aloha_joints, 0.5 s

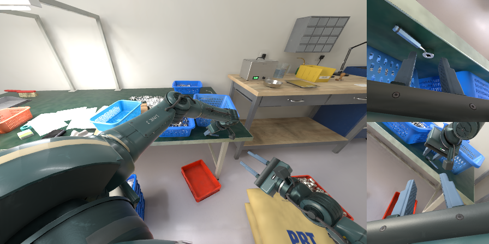R joints 51 30 -72 100 -114 14 -53, 503 76 104, 41 89 -21, 72 -17 68, 40. L joints 90 19 -121 50 76 -77 111, 640 323 29, 17 56 -82, -96 29 0, 38. Torso joints 295. Camera 97 58 493, 63 55 -55, 65 -76 0
[1.576, 0.335, -2.120, 0.877, 1.319, -1.336, 1.941, 0.34, 0.883, 0.531, -1.252, 1.739, -1.997, 0.239, -0.923, 0.36, 0.295]

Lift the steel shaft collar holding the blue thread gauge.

[1.528, 0.323, -2.113, 0.790, 1.314, -1.301, 1.904, 0.34, 0.884, 0.530, -1.254, 1.736, -1.994, 0.238, -0.925, 0.36, 0.295]
